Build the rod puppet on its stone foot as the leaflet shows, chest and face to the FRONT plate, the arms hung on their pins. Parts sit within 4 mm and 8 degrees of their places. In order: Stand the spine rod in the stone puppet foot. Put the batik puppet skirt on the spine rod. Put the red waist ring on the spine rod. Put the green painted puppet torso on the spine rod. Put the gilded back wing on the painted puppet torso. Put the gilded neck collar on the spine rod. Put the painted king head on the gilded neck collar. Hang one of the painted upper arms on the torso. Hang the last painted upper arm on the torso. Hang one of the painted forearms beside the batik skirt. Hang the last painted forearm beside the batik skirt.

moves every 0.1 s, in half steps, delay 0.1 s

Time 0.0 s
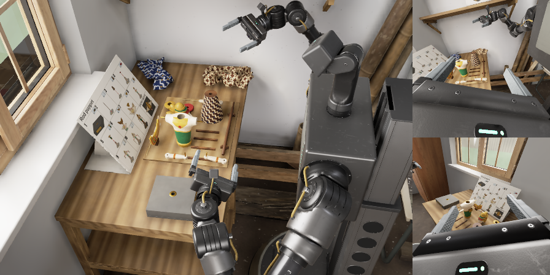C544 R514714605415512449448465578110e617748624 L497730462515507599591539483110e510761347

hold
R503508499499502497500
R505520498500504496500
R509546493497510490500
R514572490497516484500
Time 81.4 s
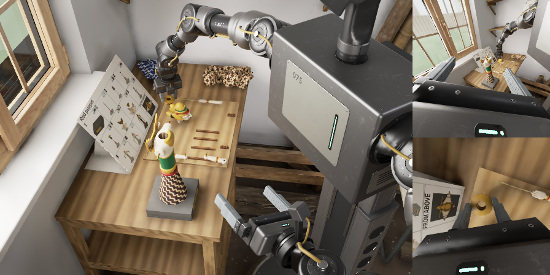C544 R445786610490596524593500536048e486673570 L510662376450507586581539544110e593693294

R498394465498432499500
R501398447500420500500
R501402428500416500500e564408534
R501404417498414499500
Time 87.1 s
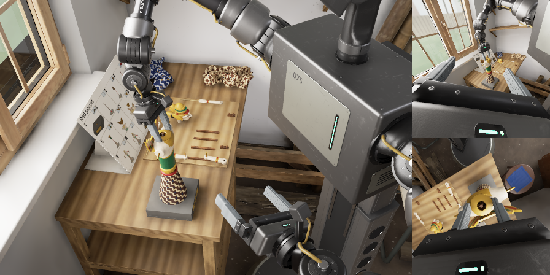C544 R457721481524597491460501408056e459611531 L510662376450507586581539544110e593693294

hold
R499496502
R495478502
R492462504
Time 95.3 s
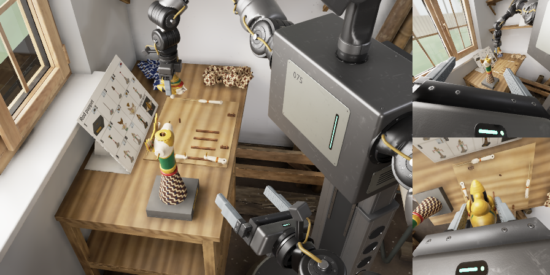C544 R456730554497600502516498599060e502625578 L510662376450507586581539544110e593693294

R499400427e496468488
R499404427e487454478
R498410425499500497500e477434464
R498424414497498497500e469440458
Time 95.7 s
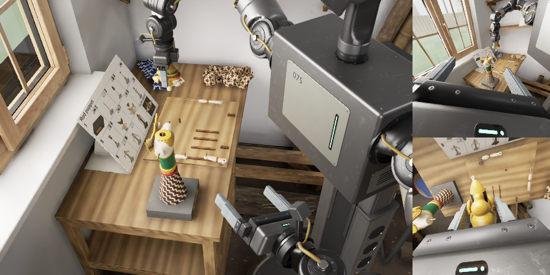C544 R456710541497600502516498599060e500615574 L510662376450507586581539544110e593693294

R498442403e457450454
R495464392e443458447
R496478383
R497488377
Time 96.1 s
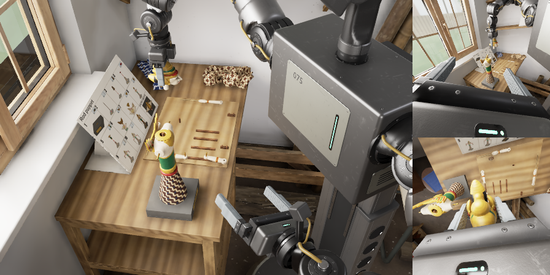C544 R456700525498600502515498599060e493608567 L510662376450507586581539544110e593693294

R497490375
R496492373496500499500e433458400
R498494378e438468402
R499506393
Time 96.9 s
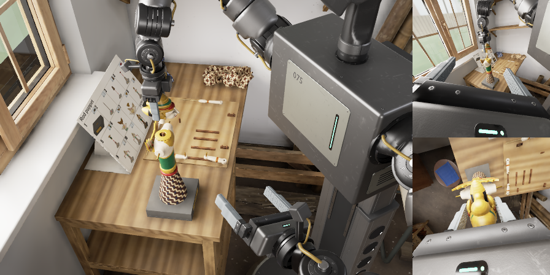C544 R456701483499600501515499599060e469594531 L510662375450507586581539544110e593693294

R499526497
hold
hold
hold
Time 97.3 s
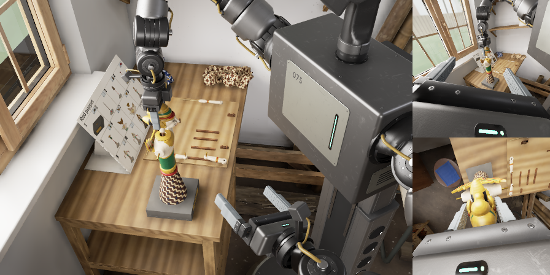C544 R456707482500600500515500599060e466598529 L510662376450507586581539544110e593693294

hold
hold
R500502500
hold
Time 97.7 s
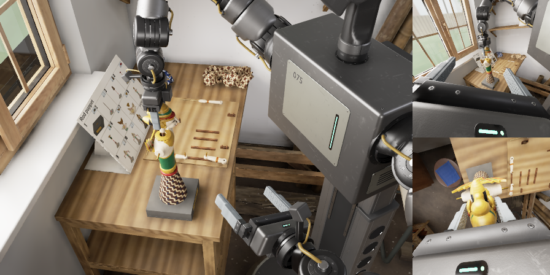C544 R456707482500600500515500599060e466598529 L510662375450507586581539544110e593693294

R500504500
R500506500503502499500
R500512500
R500518500
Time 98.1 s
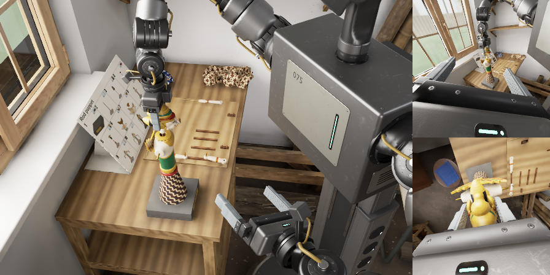C544 R456708482500600501516499599060e465598528 L510662376450507586581539544110e593693294

R500522500
R500522500
R500530500
R497536501
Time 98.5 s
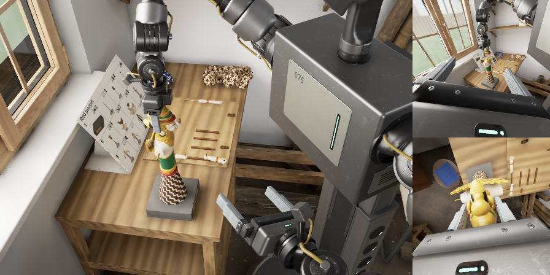C544 R456710481499600501516499599060e463599526 L512662375450507586581539544110e593693294

R495538502
R493516502
R500504500
hold
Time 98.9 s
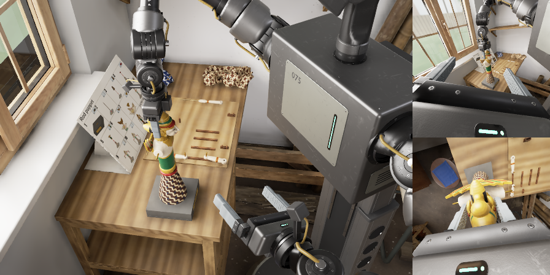C544 R455715482501600501516499599060e461602525 L510662376450507586581539544110e593693294

R503498499499500502500
R498498499
hold
hold
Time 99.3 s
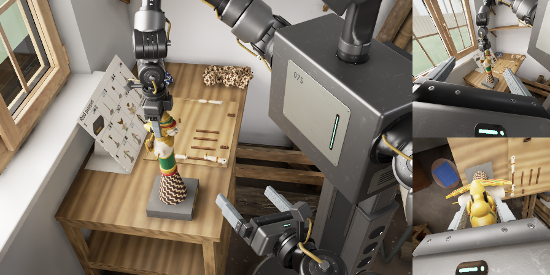C544 R456715481500600501516499599060e461603525 L511662375450507586581539544110e593693294

hold
hold
hold
R500500500500500500521
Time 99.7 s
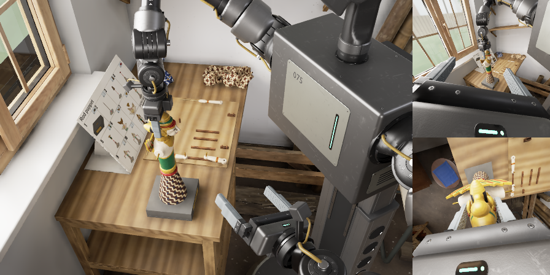C544 R456715481500600501516499599060e461603525 L511662376450507586581539544110e593693294

hold
hold
hold
R500492500
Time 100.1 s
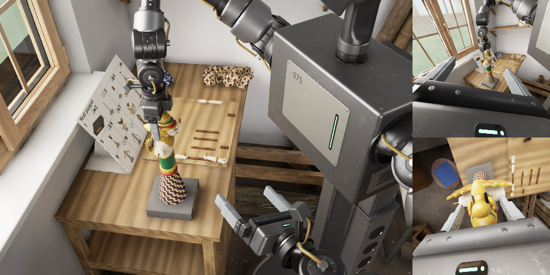C544 R455715481500600501516499599081e461602525 L510662376450507586581539544110e593693294

R500476500
R501452498e521482523
R503428499e532478535
R503422499e535472532
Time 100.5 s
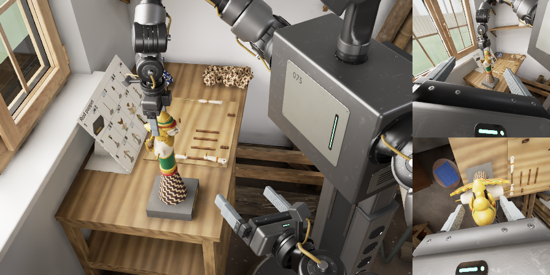C544 R455708481500600501516499599081e463600527 L510662375450507586581539544110e593693294

R502436501
R500462500500500500500
R498484499
hold
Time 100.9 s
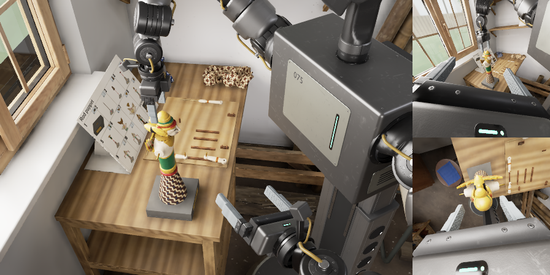C544 R456697481500600501516499599081e469595532 L511662376450507586581539544110e593693294

hold
hold
R496490494497498503460
R486478486491494507460
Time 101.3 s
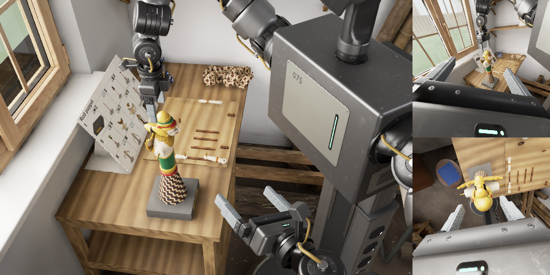C544 R455697481500600501516499599081e469595532 L510662376450507586581539544110e593693294

R467456473482488513460
R454440462474484518463
R444430456466478524500
R443434459460476528500
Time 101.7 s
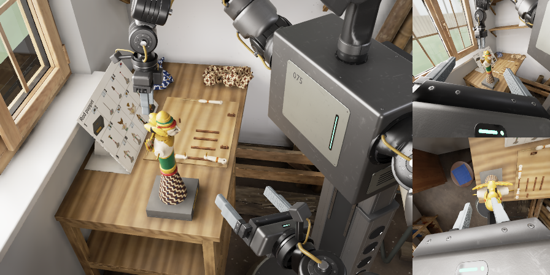C544 R449688475491599487507514599038e473594537 L510662375450507586581539544110e593693294

R441446474455476530500
R445466492454476532500
R449492522457478529500
R451516546462482528500
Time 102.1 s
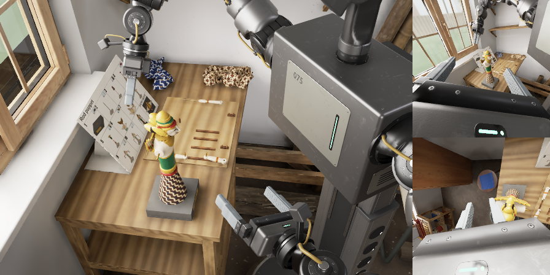C544 R438678471477587456485542590037e479605554 L511662375450507586581539544110e593693294

R460540568470490523500
R467558582480496518500
R479572586489500513500
R488582585497504507500e542680520
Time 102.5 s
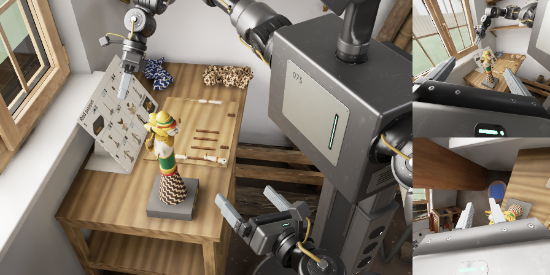C544 R430687485469573439472555579037e488639574 L510662376450507586581539544110e593693294

R498590585506508502500e548638509
R507596586513512499500e550588508
R517598581518516498500e553554511
R526600578520518497500e556534515
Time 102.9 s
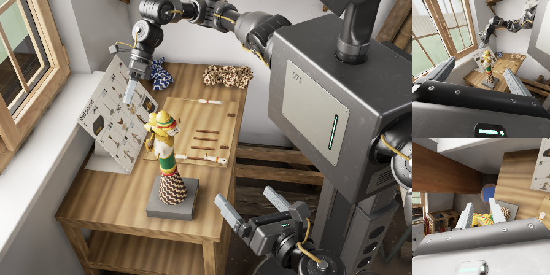C544 R429705501464574443475552582037e497670577 L510662376450507586581539544110e593693294

R537604573525520495500e556520516
R544604565528520493500e548510514
R551604557531520492500e541510511
R558606551531522492500e536516507
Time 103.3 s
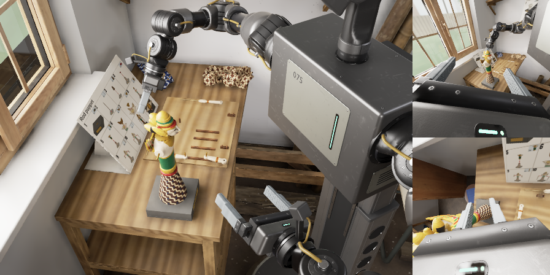C544 R436725515461583460488538592037e508675580 L510662376450507586581539544110e593693294

R564604545529522491500
R568602540529520491500
R572602535527518491500
R574600532527516491500
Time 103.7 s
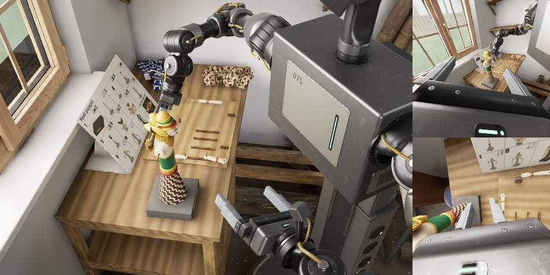C544 R449746524461591483503520598037e515680581 L510662376450507586581539544110e593693294

R572598531524516492500
R564596528524514494500
R545592523517510496500
R523586517512508496500
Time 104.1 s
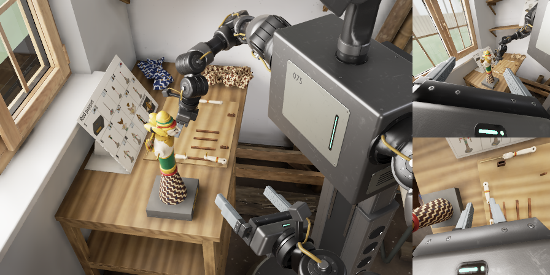C544 R462765530465594502514503599037e521687579 L510662376450507586581539544110e593693294

R501584513
R484580509
R476572506
R477562504
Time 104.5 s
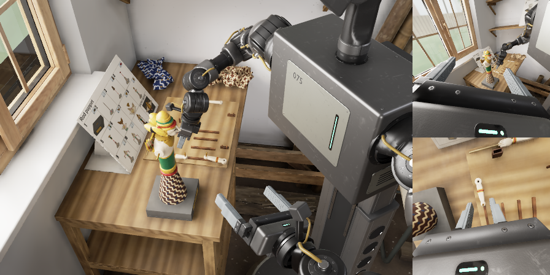C544 R462782532467594507517499599037e528700574 L510662376450507586581539544110e593693294

R484542503
R489526502
hold
R498504499
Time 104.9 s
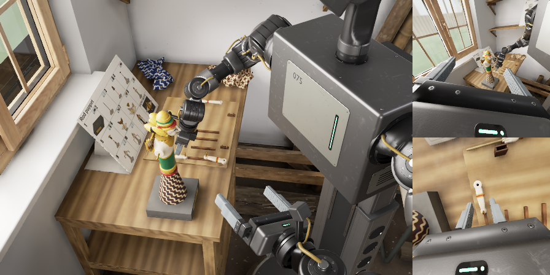C544 R459790533467594507516499599037e529706570 L510662376450507586581539544110e593693294

hold
R500500500
hold
R497504501
R496512500
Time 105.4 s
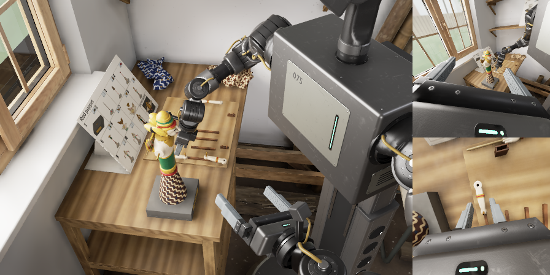C544 R458790533466594506516499599037e529706570 L510662376450507586581539544110e593693294

R491524501
R487538501e501524479
R485542501
R487534500
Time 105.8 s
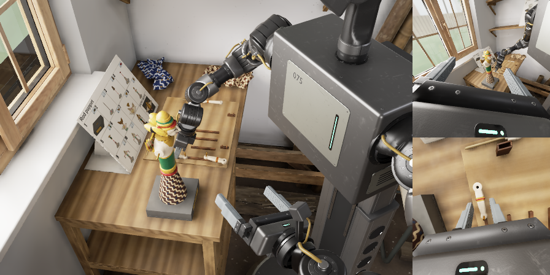C544 R456796533467594506516499599037e529709568 L510662376450507586581539544110e593693294

R493520502
hold
hold
hold
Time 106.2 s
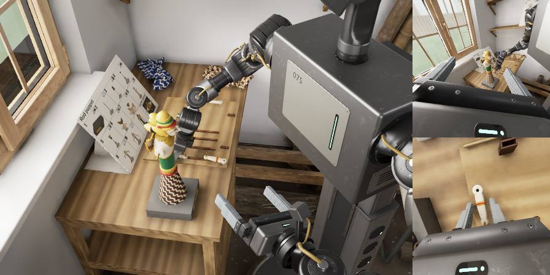C544 R455799533466594506516499599037e528711565 L510662376450507586581539544110e593693294

R500500500500500500463
hold
hold
hold
hold
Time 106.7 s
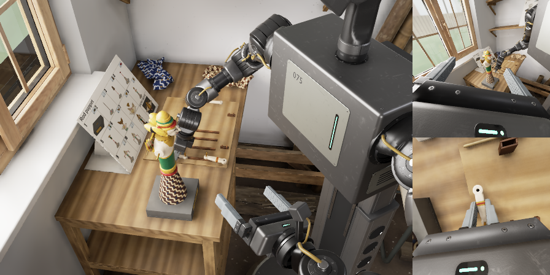C544 R455799533466594506516499599019e528711565 L510662376450507586581539544110e593693294

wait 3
R500490500
R500480500
R499462497499496504500
R498448495495494507500
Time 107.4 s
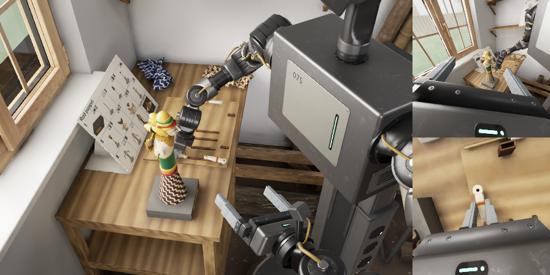C544 R455797533466594506516499599019e528710566 L510662376450507586581539544110e593693294

R498442489488486515500e529464530
R496442482483480523500e553464530
R497446473475472533500e574468525
R497448469473466539500e579476517
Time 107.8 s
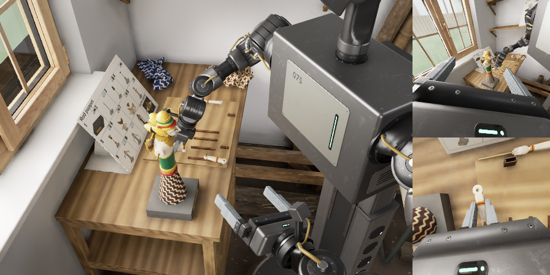C544 R454786530456589494505509599019e533704571 L510662376450507586581539544110e593693294

R496448471471464543500
R496448471471464545500
R498448471469464544500
R501448468469464544500
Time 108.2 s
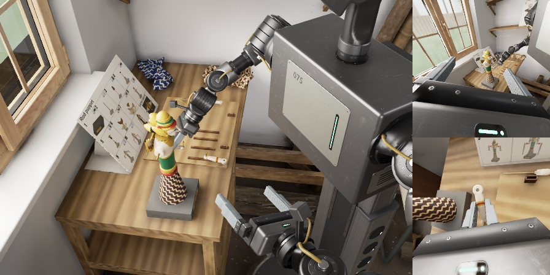C544 R454776524438571465477526594019e547700574 L510662376450507586581539544110e593693294

R501448468469464542500
R503446469469464542500
R504446472469464542500
R507446470469464542500
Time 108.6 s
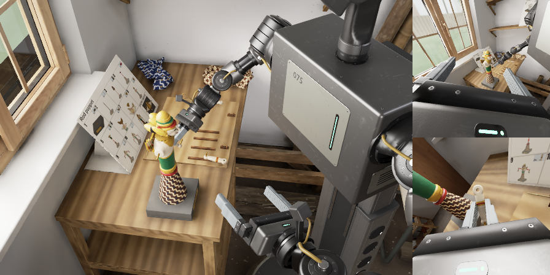C544 R455765518434542437447533578019e552699574 L510662376450507586581539544110e593693294

R507446470469464542500
R509446471470464540500
R508446473470464540500
R510444474470464540500
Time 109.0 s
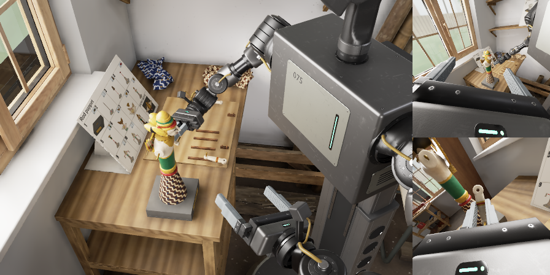C544 R456754513445510417422528556019e547701573 L510662376450507586581539544110e593693294

R511444476469464542500
R515446478472464541500
R514452480473466537500
R513458483477470532500
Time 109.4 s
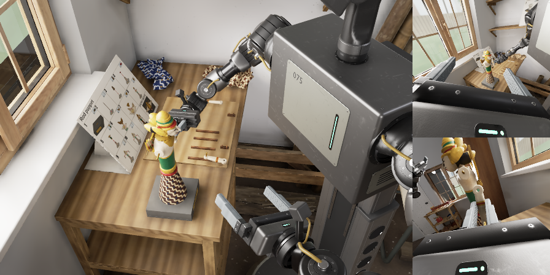C544 R459744508468480407405512530019e535704572 L510662376450507586581539544110e593693294

R509470486482478525500
R505478491487486517500
hold
hold
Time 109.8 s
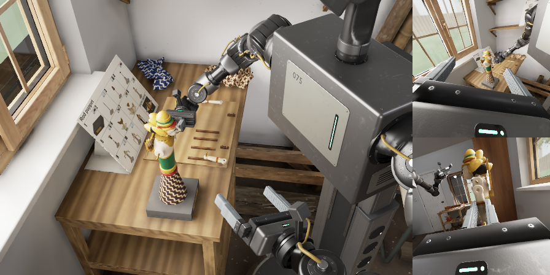C544 R460738506484466407401500516019e525705570 L510662376450507586581539544110e593693294

hold
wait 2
R500496500
R501492498
R501486496
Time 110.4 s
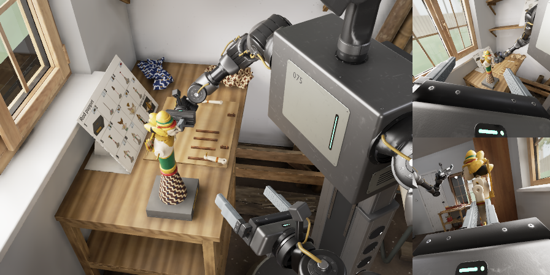C544 R460738506485466407401500516019e525705570 L510662376450507586581539544110e593693294

R501482496
R501480498
R499482497
R500488496
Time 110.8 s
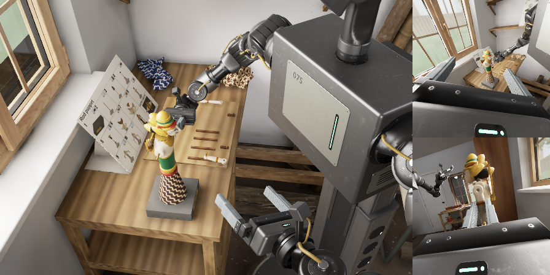C544 R460734505485466407401500516019e527703571 L510662376450507586581539544110e593693294

R499494491
R499498487
R496500483
R496500482
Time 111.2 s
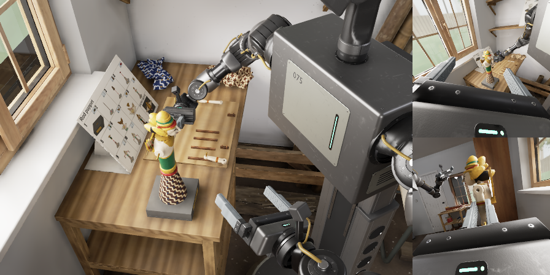C544 R460733504485466407401500516019e527704571 L510662376450507586581539544110e593693294

R496500482
R498500482
R498500482
R499500487
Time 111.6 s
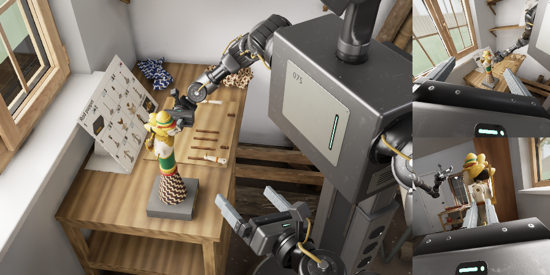C544 R459733500485466407401500516019e526705570 L510662376450507586581539544110e593693294

R499500491502500501500
hold
hold
R500500500
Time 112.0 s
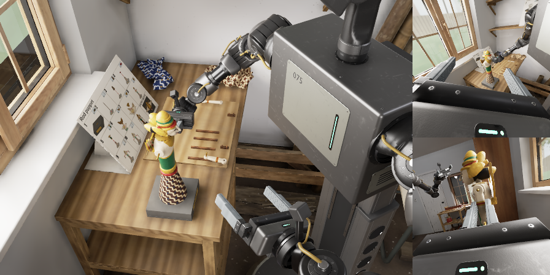C544 R459733498485466407401500516019e526705570 L510662376450507586581539544110e593693294

hold
hold
R500500500500500500518
hold
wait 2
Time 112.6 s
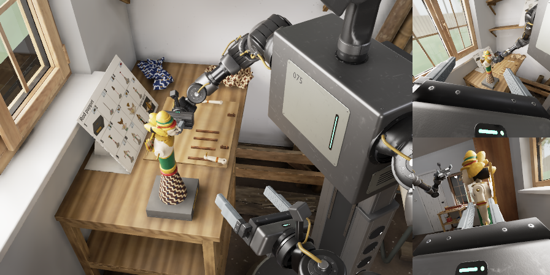C544 R459733498485466407401500516037e526705570 L510662376450507586581539544110e593693294

R503504510
R505510527
R508514541
R509516546
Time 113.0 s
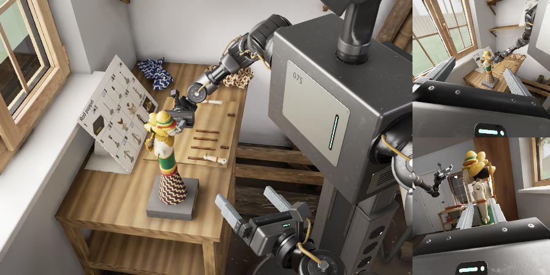C544 R460735501485466407401500516037e526705570 L510662375450507586581539544110e593693294

R506512536
R503508520
hold
R501500498
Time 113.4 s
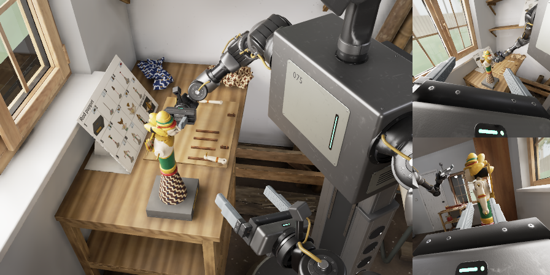C544 R461737508485466407401500516037e526703571 L510662376450507586581539544110e593693294

hold
R503498499
R511496498505500498500
R525492495512502496500
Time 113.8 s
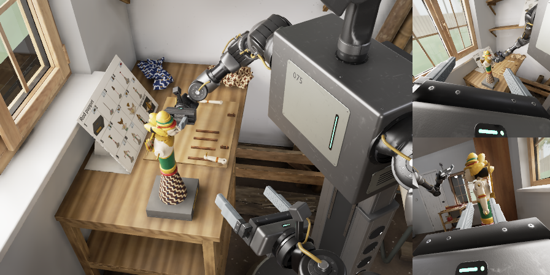C544 R462736507485467407401500516037e526703572 L510662376450507586581539544110e593693294

R549484488526504493500e557444541
R573480480538506489500e577416552
R593482468548508486500e584392555
R598492455553510483500e573390544
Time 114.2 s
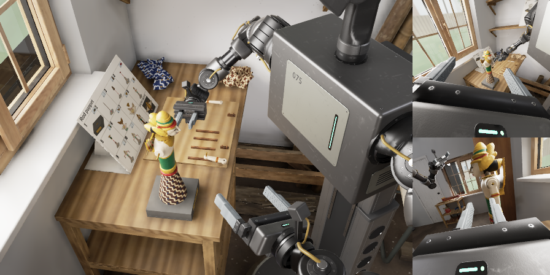C544 R474733504479491403402503521037e540688581 L510662376450507586581539544110e593693294

R589510437554510482500e578430520
R579530425556508482500e585484495
R564552415558508483500e568530478
R552568413558508483500
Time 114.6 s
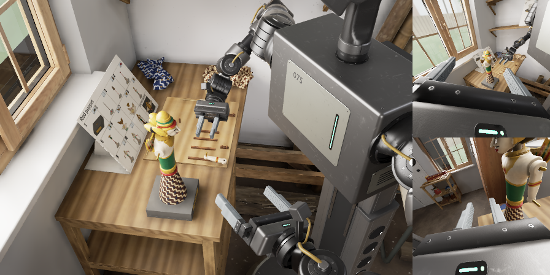C544 R489737492474525407404504527037e551679583 L510662376450507586581539544110e593693294

R537580411556510482500
R525588415556510482500
R514594418556508482500
R504594425553508483500
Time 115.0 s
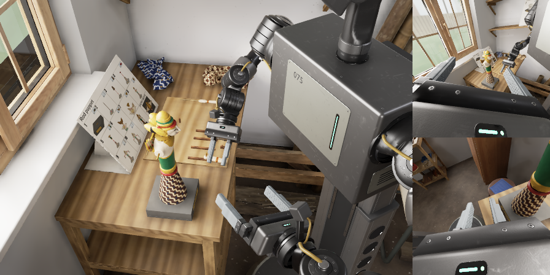C544 R496753474474560425407503535037e552693577 L511662376450507586581539544110e593693294

R495590432545506487500
R491584439534506489500
R485578448519502494500
R483572453510500497500
